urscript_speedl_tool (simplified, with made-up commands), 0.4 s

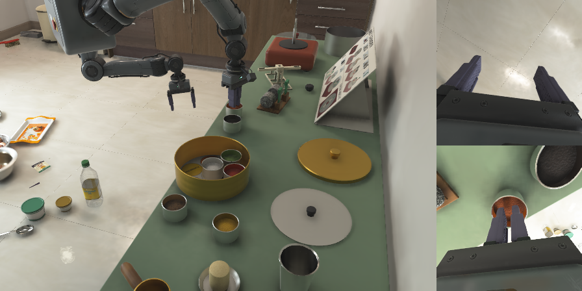R 60 623 1199, -1 100 0, -69 -1 -72, 12. L -167 816 1533, 12 99 -11, -99 12 -6, 94. Base. Camera 1352, 0 56 83, 100 0 0

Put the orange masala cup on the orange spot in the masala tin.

right: speedl(in_tool([-0.001, 0.000, 0.018, 0.00, 0.00, 0.00]), a=5)
right: rq_move(164)
left: speedl(in_tool([0.000, 0.000, 0.000, 0.00, 0.00, 0.00]), a=5)
left: rq_move(0)
set_base([0.000, 0.000, 0.000])
